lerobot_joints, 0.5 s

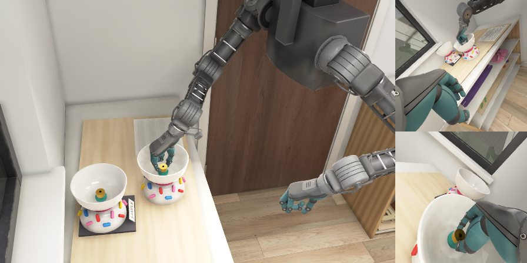R joints 38 5 -55 82 4 -78 54, 580 36 129, 0 0 -100, 100 0 0, 12, tips 9 26 125, 20 63 125, 7 44 71, -10 41 62. L joints -46 45 46 124 85 -72 -43, 320 448 212, 0 0 -100, -77 64 0, 30, tips 15 -25 124, 23 -69 126, 6 -69 125, -10 -40 66. Torso joints 458. Base. Camera 1007 1047 1183, -38 -68 -63, -89 45 4
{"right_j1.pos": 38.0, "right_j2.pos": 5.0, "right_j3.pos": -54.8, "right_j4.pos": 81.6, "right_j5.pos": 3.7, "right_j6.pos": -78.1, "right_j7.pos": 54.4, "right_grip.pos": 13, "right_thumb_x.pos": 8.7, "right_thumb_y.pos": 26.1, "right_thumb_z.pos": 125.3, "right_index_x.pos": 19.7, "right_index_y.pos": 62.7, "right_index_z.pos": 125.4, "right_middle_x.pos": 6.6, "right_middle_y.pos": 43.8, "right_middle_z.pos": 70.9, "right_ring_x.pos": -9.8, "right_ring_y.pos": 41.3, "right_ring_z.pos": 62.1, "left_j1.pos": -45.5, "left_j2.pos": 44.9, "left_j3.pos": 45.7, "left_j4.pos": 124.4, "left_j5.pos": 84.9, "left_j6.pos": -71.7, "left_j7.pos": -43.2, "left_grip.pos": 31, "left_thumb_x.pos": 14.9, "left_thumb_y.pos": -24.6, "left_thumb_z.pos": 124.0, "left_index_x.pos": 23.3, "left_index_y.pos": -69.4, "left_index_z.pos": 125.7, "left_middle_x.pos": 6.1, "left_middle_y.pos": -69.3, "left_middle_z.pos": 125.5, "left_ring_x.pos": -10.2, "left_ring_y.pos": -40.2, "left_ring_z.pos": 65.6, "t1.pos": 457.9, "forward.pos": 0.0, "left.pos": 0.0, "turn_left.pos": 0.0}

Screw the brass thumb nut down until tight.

{"right_j1.pos": 38.0, "right_j2.pos": 4.9, "right_j3.pos": -54.8, "right_j4.pos": 81.6, "right_j5.pos": 3.7, "right_j6.pos": -78.1, "right_j7.pos": 54.4, "right_grip.pos": 20, "right_thumb_x.pos": 13.6, "right_thumb_y.pos": 21.7, "right_thumb_z.pos": 125.2, "right_index_x.pos": 15.1, "right_index_y.pos": 69.9, "right_index_z.pos": 125.3, "right_middle_x.pos": 6.6, "right_middle_y.pos": 43.7, "right_middle_z.pos": 70.9, "right_ring_x.pos": -9.8, "right_ring_y.pos": 41.3, "right_ring_z.pos": 61.4, "left_j1.pos": -45.5, "left_j2.pos": 44.9, "left_j3.pos": 45.7, "left_j4.pos": 124.4, "left_j5.pos": 84.9, "left_j6.pos": -71.7, "left_j7.pos": -43.2, "left_grip.pos": 31, "left_thumb_x.pos": 15.0, "left_thumb_y.pos": -25.0, "left_thumb_z.pos": 124.0, "left_index_x.pos": 23.4, "left_index_y.pos": -70.0, "left_index_z.pos": 125.4, "left_middle_x.pos": 6.0, "left_middle_y.pos": -69.8, "left_middle_z.pos": 125.2, "left_ring_x.pos": -10.2, "left_ring_y.pos": -40.4, "left_ring_z.pos": 65.3, "t1.pos": 457.9, "forward.pos": 0.1, "left.pos": -0.1, "turn_left.pos": 0.0}
